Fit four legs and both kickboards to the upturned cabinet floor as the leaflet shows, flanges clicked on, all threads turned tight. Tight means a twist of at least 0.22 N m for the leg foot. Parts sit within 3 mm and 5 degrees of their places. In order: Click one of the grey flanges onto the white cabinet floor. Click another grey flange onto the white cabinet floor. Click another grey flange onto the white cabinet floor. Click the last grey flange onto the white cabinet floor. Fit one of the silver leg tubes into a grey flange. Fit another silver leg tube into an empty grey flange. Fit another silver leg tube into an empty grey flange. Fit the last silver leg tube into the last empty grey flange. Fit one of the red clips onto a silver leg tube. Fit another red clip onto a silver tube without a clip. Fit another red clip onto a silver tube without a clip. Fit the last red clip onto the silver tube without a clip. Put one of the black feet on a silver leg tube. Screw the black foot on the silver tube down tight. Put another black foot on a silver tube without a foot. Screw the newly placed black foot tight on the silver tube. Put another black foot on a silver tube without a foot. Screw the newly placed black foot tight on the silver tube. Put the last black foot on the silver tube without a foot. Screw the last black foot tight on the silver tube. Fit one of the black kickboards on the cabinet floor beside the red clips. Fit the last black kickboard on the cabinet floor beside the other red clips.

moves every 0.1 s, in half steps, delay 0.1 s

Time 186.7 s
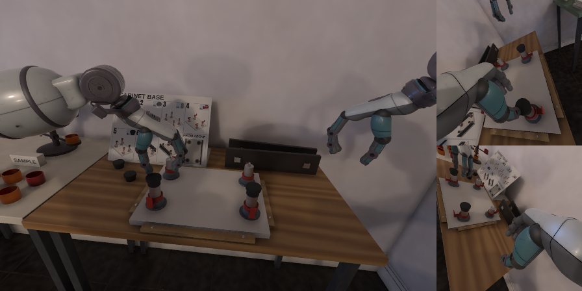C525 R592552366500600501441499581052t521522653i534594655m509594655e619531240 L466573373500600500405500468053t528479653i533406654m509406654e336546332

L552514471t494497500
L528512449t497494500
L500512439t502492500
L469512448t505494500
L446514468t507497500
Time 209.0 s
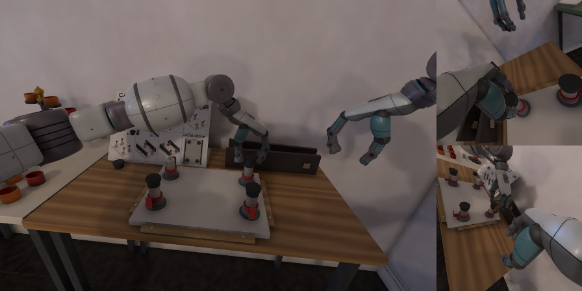C525 R592552367500600501441499581052t521522653i534594655m509594655e619531240 L532576397501600500401501484039t521472653i534411655m509413655e402547356

Lt500502500
Li500500499m500499500
L500494500t500503500i500498500m500497500
L500482500m500496500
L504468501
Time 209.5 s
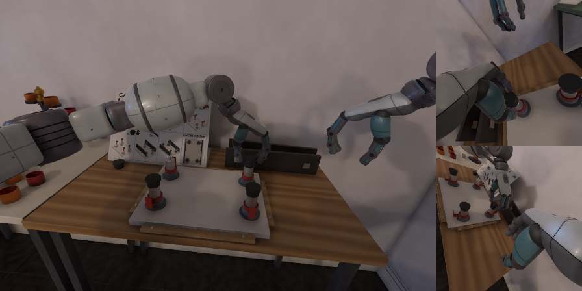C525 R592552367500600501441499581052t521522653i534594655m509594655e620531240 L532576397501600500401501485047t521476653i533408654m509409654e402547356

L513462504500500502500
L523470506
L534490511
L532508511
L519518507
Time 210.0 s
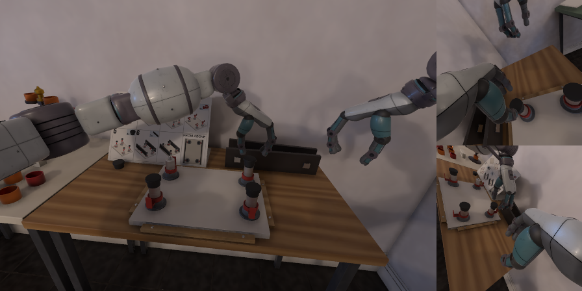C525 R592552367500600501441499581052t521522653i534594655m509594655e619531240 L536569398501600500401501485052t521478653i533406654m509405654e408544357

L504520501
L498518500
L498514500
hold
Lt501502501
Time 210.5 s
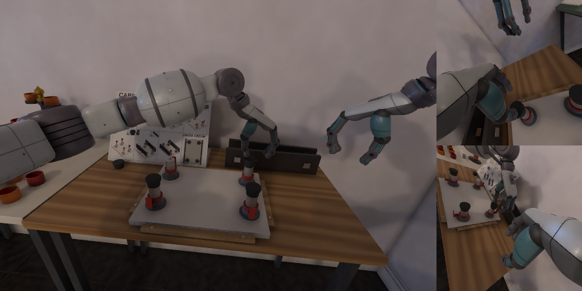C525 R592552366500600501441499581052t521522653i534594655m509594655e619531240 L539572399500600500401500485051t521477653i533406654m509405654e410545357

hold
hold
L501514520
L506514538t502502500e514500500
L525514543t500502500e534496499
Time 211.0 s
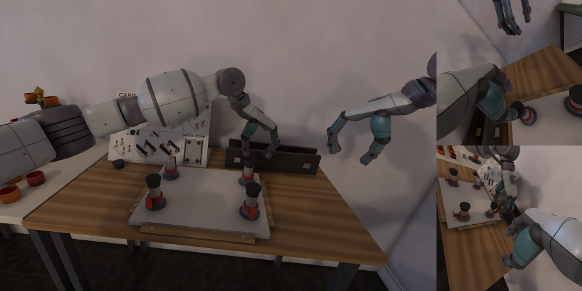C525 R592552366500600501441499581052t521522653i534594655m509594655e620531240 L539572400500600500401500485052t523478653i533406654m509405654e411545357

L545514529t497501500e550496498
L554514497t495500500e544502497
L545514466t494497500
L518514447t496494500
L490514441t500492500
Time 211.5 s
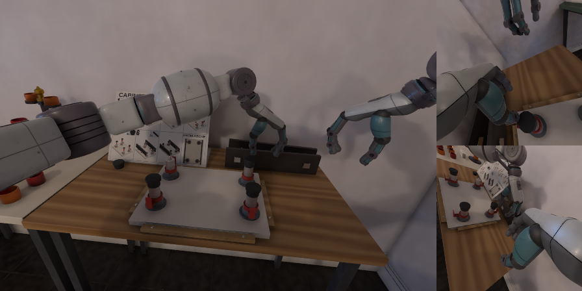C525 R592552367500600501441499581052t521522653i534594655m509594655e619531240 L548572402499600500401499484058t520484653i533406654m509405654e421542356

L460514456t503493500
L444514479t505496500
L441516513500500498500t506499500e441510501
L452514540t505504501
L479514558t502507501
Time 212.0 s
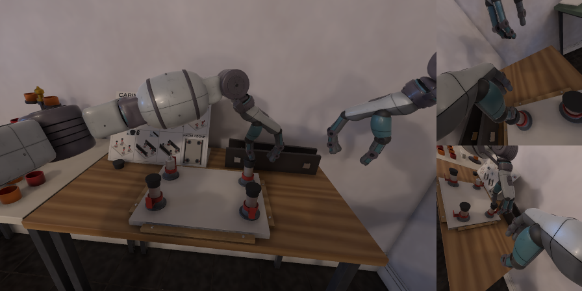C525 R592552366500600501441499581052t521522653i534594655m509594655e620531240 L540572394500600501401500485044t521471652i533406654m509405654e410545357

L510514561t498508501
L540514546t496508501
L556514523t495506501
L557514491t494504501e544498497
L547514464t494499500e518502497
